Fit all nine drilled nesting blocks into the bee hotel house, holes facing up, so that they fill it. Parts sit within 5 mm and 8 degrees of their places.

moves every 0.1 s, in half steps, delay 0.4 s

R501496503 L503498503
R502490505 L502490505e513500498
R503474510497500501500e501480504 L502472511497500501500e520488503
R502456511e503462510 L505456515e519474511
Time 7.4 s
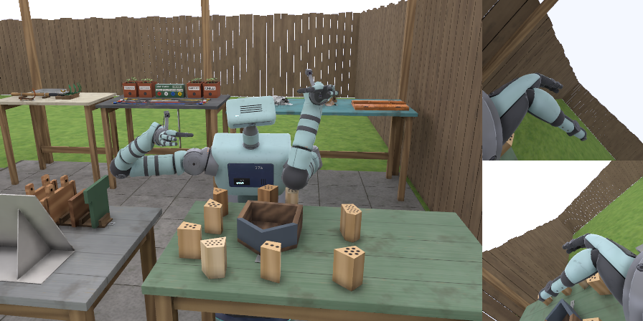C518 R451588586590495457457497410080t513490603i518589604m503590605e375636661 L554546558435488425424511564081t513510603i518411604m503411605e545622585

R503446510e504446512 L504446512e517464517
R502442507e503438514 L504442508e519460518
R501448503500500500500e503442514 L502450501500500500500e520466516
R501458498e502450513 L503460499e518476515
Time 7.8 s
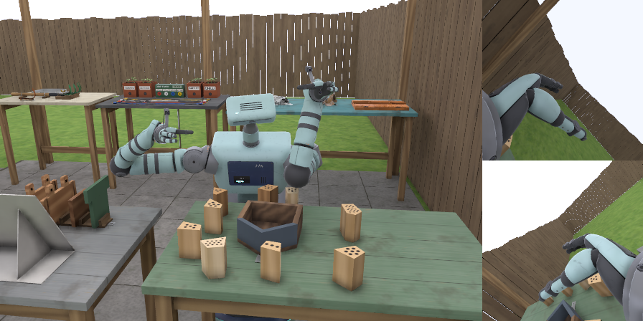C518 R451584587590494457457496410080t513490603i518589604m503590605e375634662 L554542559435487425424511564081t513510603i518411604m503411605e547620585

R501462498e502452511 L503464497e516476514
R503464499e503456510 L503466499e514476514
R502466501e504460508 L502468501e514478514
R502466501e504460508 L503468499e514478515
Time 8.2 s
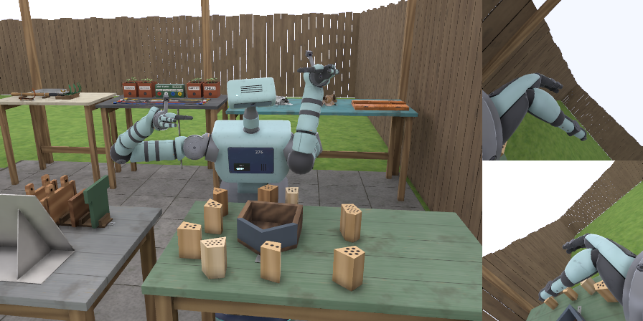C518 R451573589590494457457495410080t513490603i518589604m503590605e376621665 L554531560435487425424512564081t513510603i518411604m503411605e550610590

R501472498502500501500e504462508 L504472495503500499500e515482516
R501486496e504476506 L502486494e516494514
R501498496 L502500494
hold
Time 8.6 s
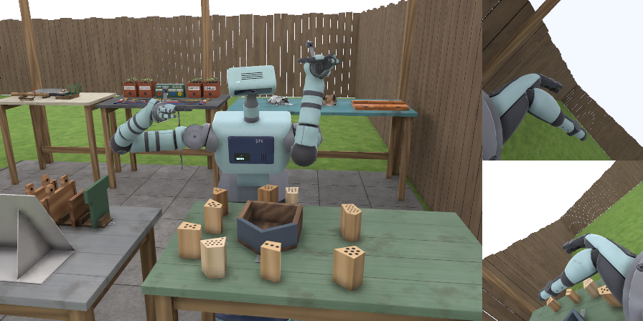C518 R451565588590494458457495410080t513490603i518589604m503590605e377612667 L554523559435487425424511564081t513510603i518411604m503411605e553604593

hold
hold
R504492506500500500500
R504494508 B499501504
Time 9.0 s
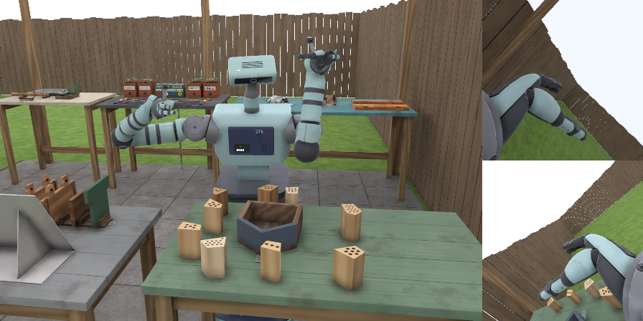C518 R451563587590495458457496410080t513490603i518589604m503590605e377607669 L554521558435488425424511564081t513510603i518411604m503411605e556602596

B495506515
B490513532
B485519548
B481522558
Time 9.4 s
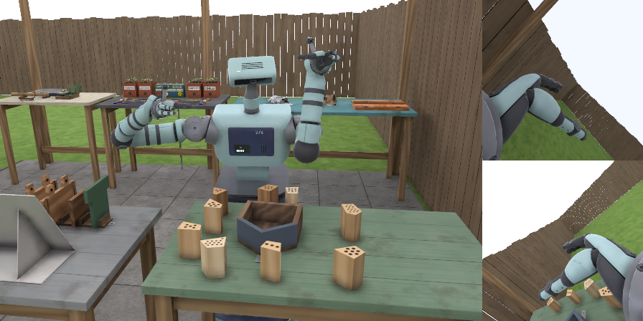C518 R451562586590495458457496410080t513490603i518589604m503590605e377607669 L554521558435488425424511564081t513510603i518411604m503411605e556602595

B480524562
B480524561
B483521554
B487515542
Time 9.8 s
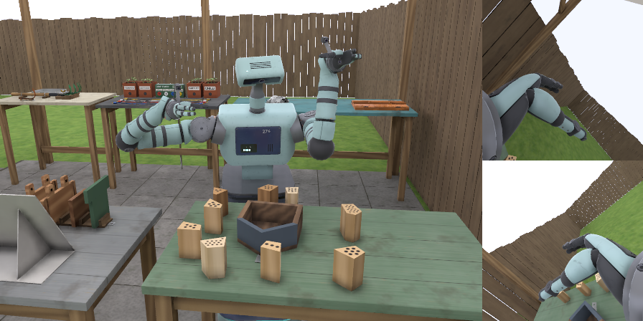C518 R471563585595495468468496405080t513490603i518589604m503590605e386606660 L576521568444488418417511555081t513510603i518411604m503411605e570602603

B492509525
B498504511
B506502514
B513503529
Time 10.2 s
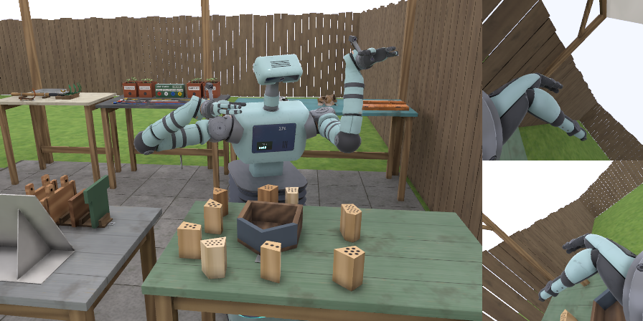C518 R502562587599495485485496401080t513490603i518589604m503590605e406607646 L609521589459488410409511540081t513510603i518411604m503411605e597602623

B519506545
B523509557
B525510562
B524510561
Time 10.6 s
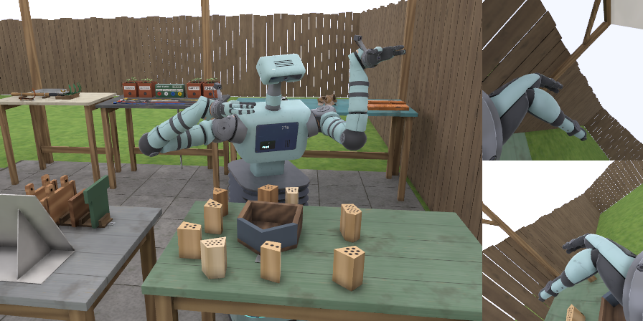C518 R510562586599494491491496401080t513490603i518589604m503590605e413607640 L616520594464488407407512534081t513510603i518411604m503411605e605602630

B522508554
B517506542
B510504526
hold
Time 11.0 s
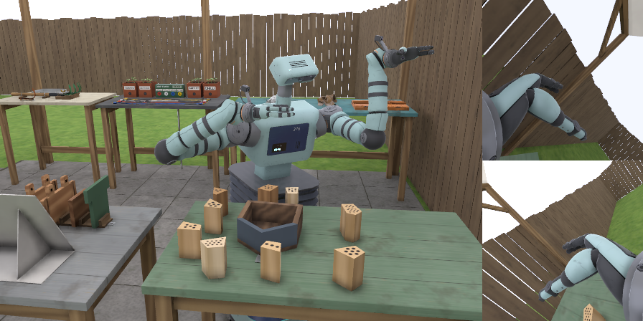C518 R541563575600495508508496400080t513490603i518589604m503590605e432606613 L645521601481488402402511517081t513510603i518411604m503411605e624602635

hold
hold
hold
hold
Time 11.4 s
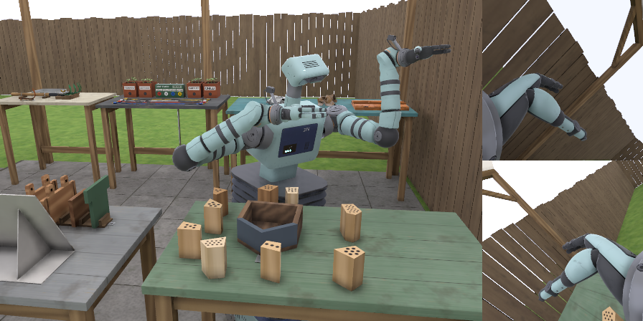C518 R559562571598495519519496402080t513490603i518589604m503590605e450607595 L659521609492488401401511507081t513510603i518411604m503411605e638601641

hold
hold
hold
R499496504
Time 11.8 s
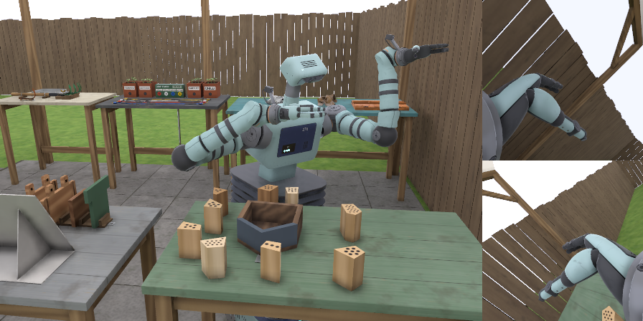C518 R558562572598495519519496402080t513490603i518589604m503590605e451607595 L658520610492488401401511507081t513510603i518411604m503411605e638601641

hold
hold
R502496505503498499500
R504494506511494493500e503502497
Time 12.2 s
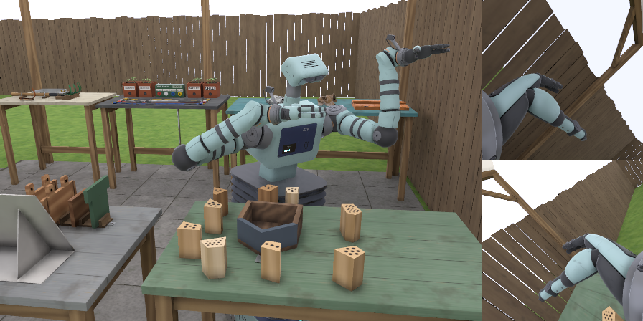C518 R559562572598495519519496402080t513490603i518589604m503590605e451607595 L659521610492488401401511507081t513510603i518411604m503411605e638602641

R507490505519488488500
R509486503528480480500e507510492
R510482501539474476500e510508491
R511476498548472468500e515508488
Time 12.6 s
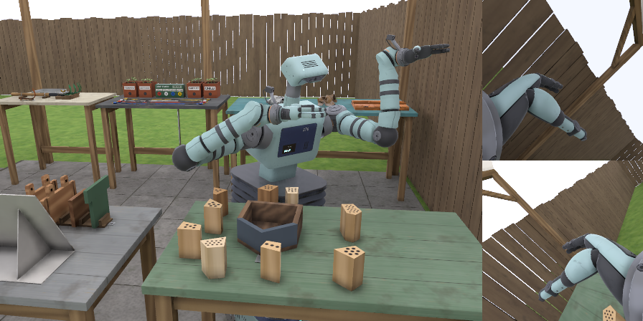C518 R559562572598493520520498402080t513490603i518589604m503590605e451607595 L659521609492488401401511507081t513510603i518411604m503411605e638602641

R509468493557468461500e518512485
R504464482567464456500e521512484
R499460468575462450500e526512482
R493458449584462443500e531512479
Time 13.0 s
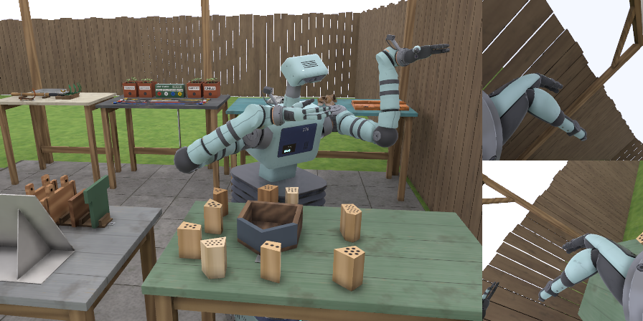C518 R561559572591471531537518409080t513490603i518589604m503590605e453608593 L659521609492488401401511507081t513510603i518411604m503411605e638602641

R488462426593462438500
R484474403598464433500e538512477
R481494381604468429500e535502479
R481522364609474427500e540504478
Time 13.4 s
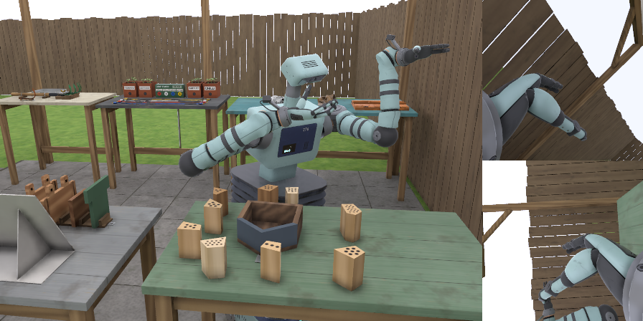C518 R560549566563426525570540441080t513490603i518589604m503590605e457610590 L659521609492488401401511507081t513510603i518411604m503411605e638601641

R484556354612482425500e545506476
R489588354611490427500e547500476
R491620361613500428500e549496477
R490642380610512429500e550492478
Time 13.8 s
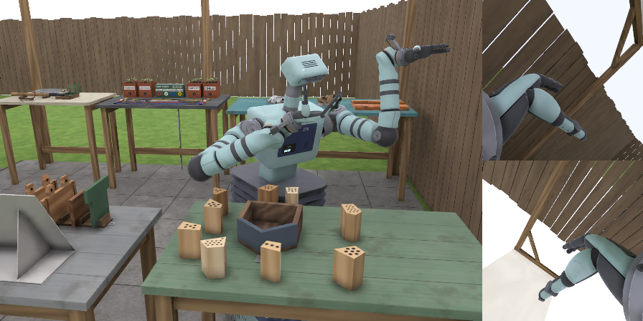C518 R555546540516407466598520490080t513490603i518589604m503590605e465613585 L659521609492488401401511507081t513510603i518411604m503411605e638601641

R486656404605524433500e550490480
R476660425599536438500e549484482
R464652451591546443500e548478483
R453632477580556450500e548472483
